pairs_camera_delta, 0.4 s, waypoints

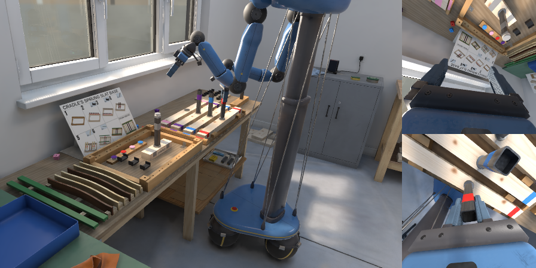R 150 -225 2001, -7 91 42, -24 -42 87, 30. L -159 -331 1640, -63 69 34, -5 41 -91, 94. Base. Camera 790, 7 -91 -41

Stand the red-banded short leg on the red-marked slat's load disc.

R: position x=+0 y=+3 z=+2 rotation rx=-0.1 ry=+1.2 rz=+0.6 grip=+14 | L: position x=+0 y=+0 z=+0 | base forward=+0 left=+0 turn_left=+0.0
